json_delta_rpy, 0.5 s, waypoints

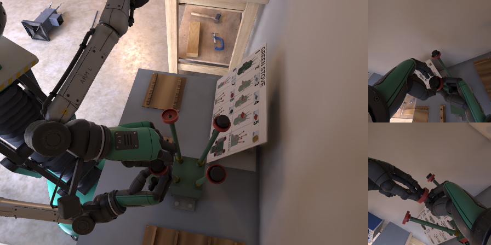R 493 112 346, -9 98 18, 99 7 9, 0, tips 17 48 121, 25 53 125, 5 44 122, -10 43 56, -22 42 51. L 492 90 402, 10 22 -97, -72 -66 -22, 31, tips 15 -24 124, 24 -70 125, 6 -70 125, -10 -41 66, -21 -39 59. Base. Camera 633 -29 883, -26 42 -87, 84 55 2

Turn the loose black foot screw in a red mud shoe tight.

{"right": {"position": {"x": 4.0, "y": -7.0, "z": -4.7}, "rotation": {"roll": -0.4, "pitch": 0.5, "yaw": -0.8}, "thumb": {"thumb_x": 4.6, "thumb_y": 32.8, "thumb_z": -21.2}, "index": {"index_x": -6.6, "index_y": -21.5, "index_z": -10.9}, "middle": {"middle_x": -0.9, "middle_y": -13.4, "middle_z": -9.2}, "ring": {"ring_x": -0.1, "ring_y": 0.3, "ring_z": -0.2}, "little": {"little_x": 0.7, "little_y": -0.8, "little_z": 0.8}}, "left": {"position": {"x": 0.9, "y": -9.0, "z": -2.6}, "rotation": {"roll": 0.3, "pitch": 0.1, "yaw": 0.0}, "grip": 0.27, "thumb": {"thumb_x": 0.0, "thumb_y": -4.0, "thumb_z": 0.0}, "index": {"index_x": 0.0, "index_y": 4.0, "index_z": 0.0}, "middle": {"middle_x": 0.0, "middle_y": 5.0, "middle_z": 0.0}, "little": {"little_x": 0.3, "little_y": 0.0, "little_z": 0.2}}}
